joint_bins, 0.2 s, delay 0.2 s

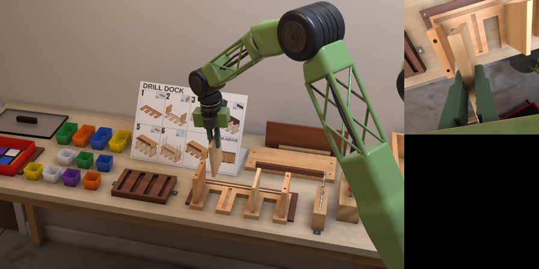R joints 1 33 99 -3 56 56, 817 -25 217, -13 -4 -99, -82 -56 13, 11. Torso joints 614. Base. Camera -308 1034 1224, 64 -56 -53, -66 -75 1

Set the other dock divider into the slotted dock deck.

129 134 137 127 113 128 0 128 128 128 128
